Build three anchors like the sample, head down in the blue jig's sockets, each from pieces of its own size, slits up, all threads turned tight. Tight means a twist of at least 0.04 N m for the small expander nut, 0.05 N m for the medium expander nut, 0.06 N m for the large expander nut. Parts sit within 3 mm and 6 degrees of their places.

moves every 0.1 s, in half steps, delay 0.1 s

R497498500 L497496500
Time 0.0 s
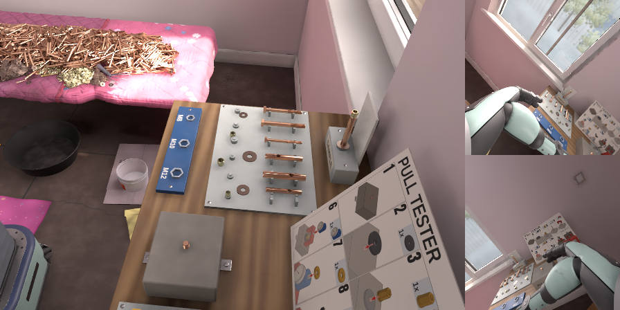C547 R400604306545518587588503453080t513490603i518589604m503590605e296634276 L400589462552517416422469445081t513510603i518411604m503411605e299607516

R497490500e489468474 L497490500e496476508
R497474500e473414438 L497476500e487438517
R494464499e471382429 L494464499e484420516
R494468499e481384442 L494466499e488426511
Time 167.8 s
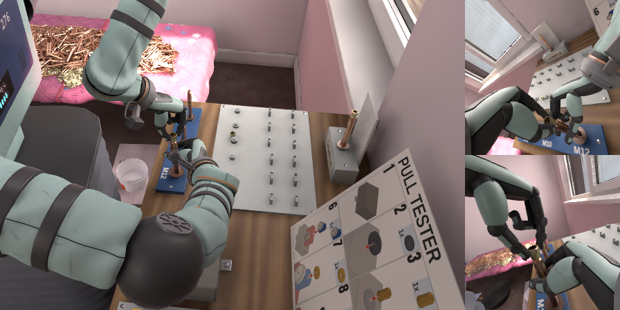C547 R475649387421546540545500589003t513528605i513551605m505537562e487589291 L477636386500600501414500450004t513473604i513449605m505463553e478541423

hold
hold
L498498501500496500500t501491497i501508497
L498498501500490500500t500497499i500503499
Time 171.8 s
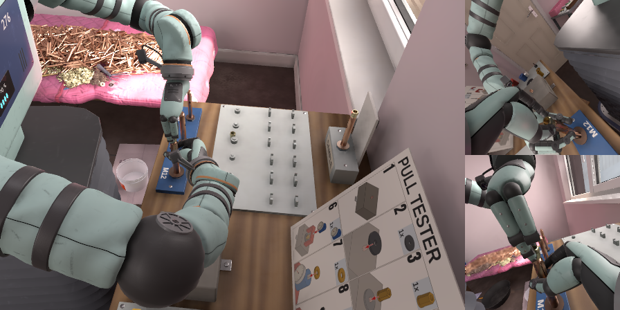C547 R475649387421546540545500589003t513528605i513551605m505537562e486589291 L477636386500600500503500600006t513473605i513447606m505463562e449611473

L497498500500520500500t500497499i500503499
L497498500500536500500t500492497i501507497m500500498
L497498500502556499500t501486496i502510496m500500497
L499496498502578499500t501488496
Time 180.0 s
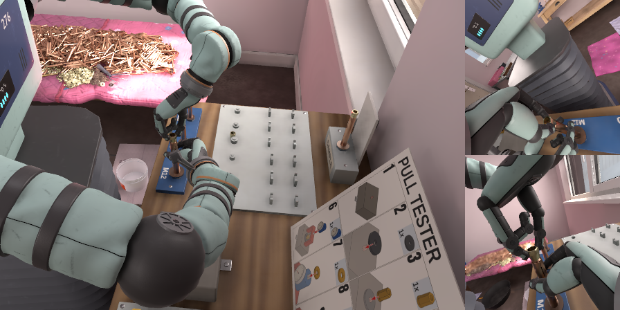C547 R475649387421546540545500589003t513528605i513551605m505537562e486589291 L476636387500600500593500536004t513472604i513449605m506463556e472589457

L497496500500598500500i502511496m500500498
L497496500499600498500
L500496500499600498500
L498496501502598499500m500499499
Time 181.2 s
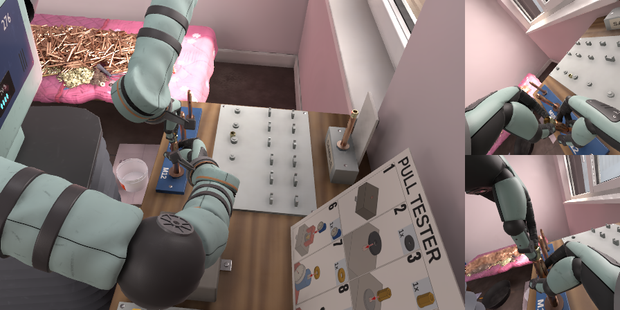C547 R475649387421546540545500589003t513528605i513551605m505537562e486589291 L477636387500600501467500406004t513472604i514449605m506462553e480549421

L498496501498598501500e489464508
L497496500498582501500
L497496500499556498500
L498496501499532498500
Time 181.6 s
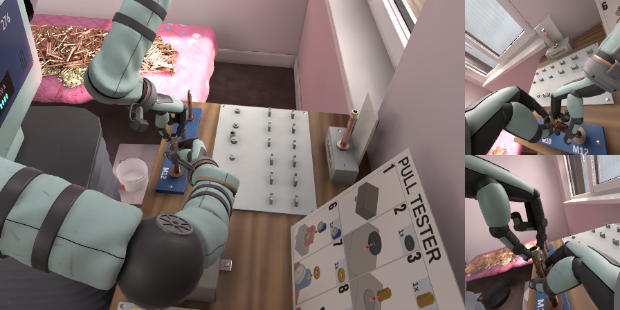C547 R475649387421546540545500589003t513528605i513551605m505537562e486589291 L477636387500600500416500446004t513472604i514449605m506462553e478542422

hold
L497496500500502500500
hold
hold
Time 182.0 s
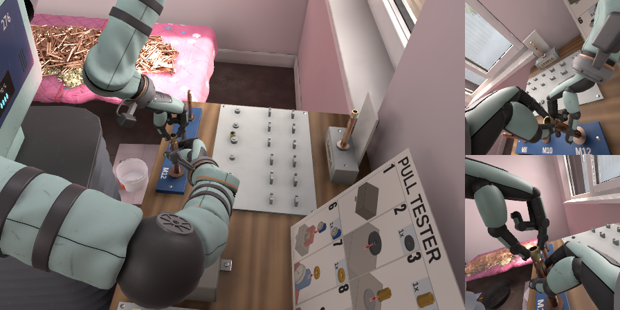C547 R475649387421546540545500589003t513528605i513551605m505537562e486589291 L477636386500600500411500455004t513472604i514449605m506462553e478541422

L498496501500496500500t500494498i500505498
L498496501500492500500t500499500i500501500
L498496501500486500500t500501500i500499500
L497498500500478500500t500502500i500499500
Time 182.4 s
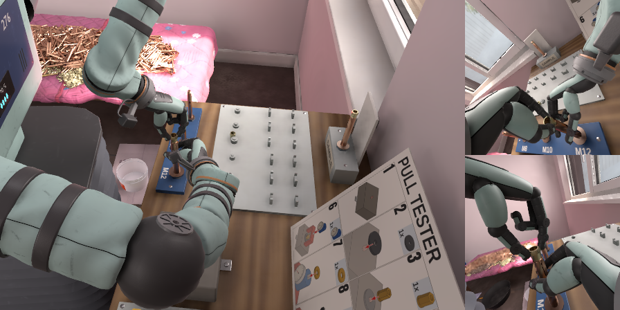C547 R475649387421546540545500589003t513528605i513551605m505537562e486589291 L477636387500600500413500451006t513473604i513448605m506462553e478541422

L497498500500460500500t500502500i500498500
L498498501500440500500t500503500i500497500
L500498503500416500500
L498498501500400500500i500499500
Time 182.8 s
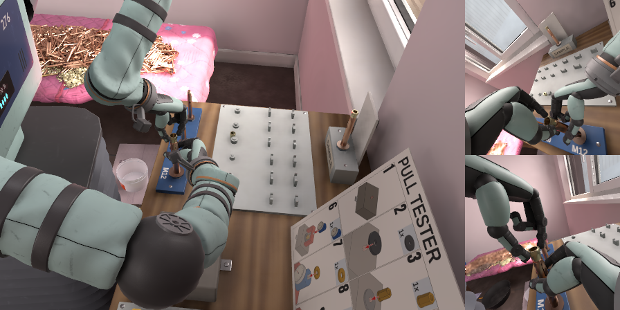C547 R475649387421546540545500589003t513528605i513551605m505537562e486589291 L477636387500600500437500423010t512476604i513445605m506462553e480547421

L497498500500394500500e513554518
L496498501500392500500m500500502
L497498502500392500500t500501500i500499500m500501505
L497498502500394500500m500500505
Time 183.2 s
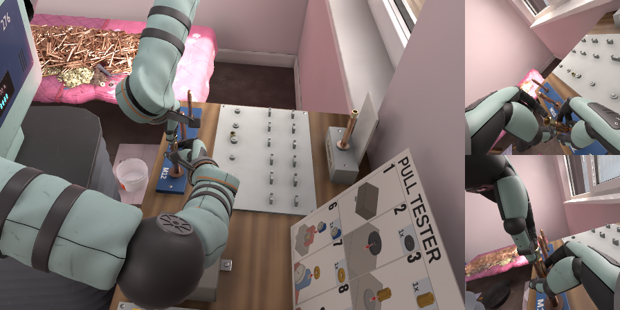C547 R475649387421546540545500589003t513528605i513551605m505537562e486589291 L477636386500600500513500401011t512477604i513444605m506463554e482558426

L497498502500394500500m499500505
L498498501500394500500t500501500m499500504e495572565
L498498501500392500500m500501503
L497498502500392500500m500500502
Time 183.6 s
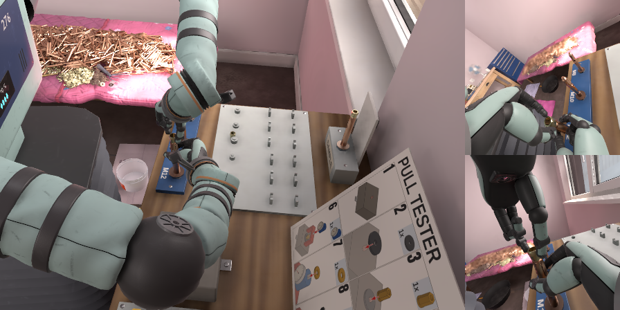C547 R475649387421546540545500589003t513528605i513551605m505537562e486589291 L477636386500600500582500442012t512478604i513443605m505463560e481574440

L497498500500392500500
L497498500502392499500m500500501
L498498501502392499500e448578575
L497498500500392500500
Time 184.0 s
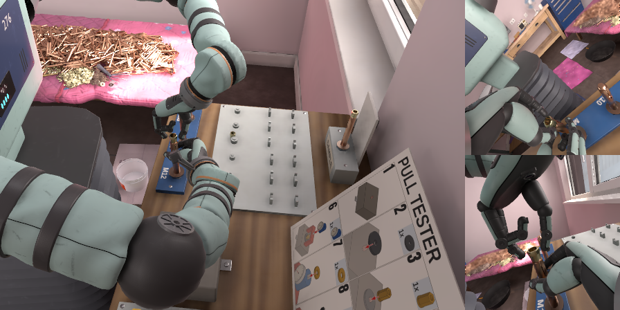C547 R475649387421546540545500589003t513528605i513551605m505537562e486589291 L477636386500600500598500521012t512478604i513443605m505464562e472590457

L497500500500392500500
L497500500500392500500
L497498500500392500500
L497496500500396500500e432554536
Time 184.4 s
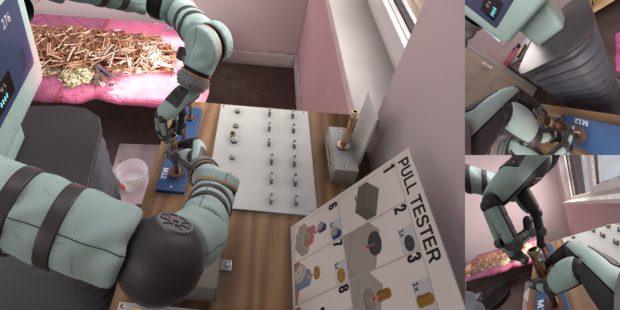C547 R475649387421546540545500589003t513528605i513551605m505537562e486589291 L477636386501600500550499586012t512478604i513443605m505464562e457604470

L499496498498422501500
L499498498498452501500
L499498498500476500500
hold
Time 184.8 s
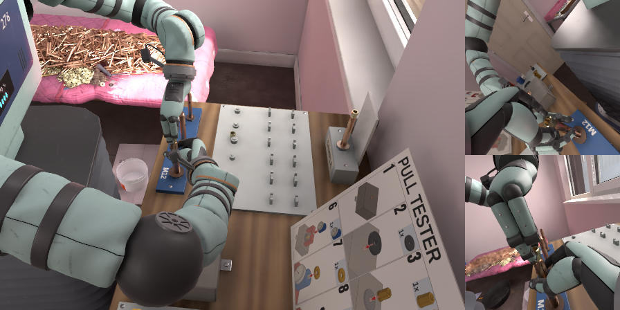C547 R475649387421546540545500589003t513528605i513551605m505537562e486589291 L477636387500600500502500600012t512478604i513443605m505464562e449610473

hold
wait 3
L496498498
hold
hold
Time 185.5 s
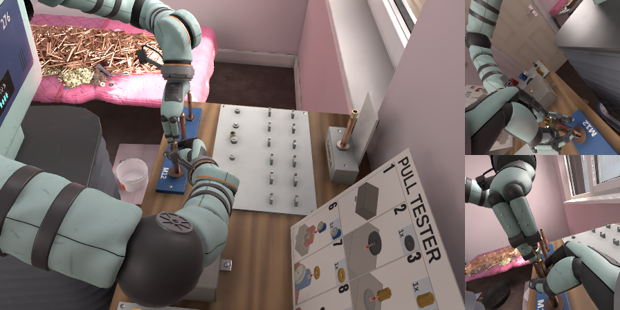C547 R475649387421546540545500589003t513528605i513551605m505537562e486589291 L477636386500600500500500600012t512478604i513443605m505464562e449610473

hold
L499498498500502500500t500495500i499504500
L499500498500504500500
L499498498500508500500i500504500
L497496500500510500500t500496500i500505500
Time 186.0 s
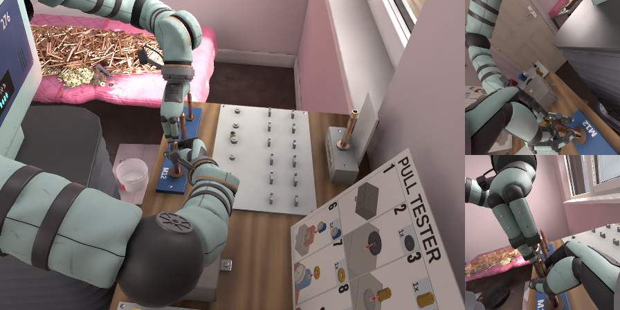C547 R475649387421546540545500589003t513528605i513551605m505537562e486589291 L477636386500600500503500600007t512474604i513446605m505464562e450610473

L497498500500512500500t500496500i500505500
L497498500500518500500t500498499i500502499
L497498500500538500500t501494498i501506498m500500499
L499498498500558500500t501489496i502510496m500500497
